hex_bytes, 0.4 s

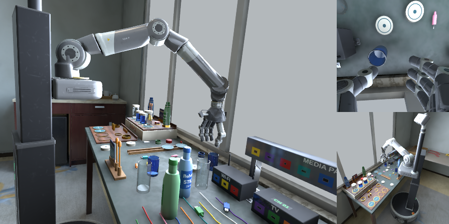R 251 280 971, -1 100 3, -38 -3 92, 65, tips 0 -45 176, 30 43 178, 0 43 178, -30 43 178. Base. Camera 421, 1 15 99, 100 -8 0

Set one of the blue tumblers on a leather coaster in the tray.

8A95F48E480080080092E800800800800800800800800800800800800800800800
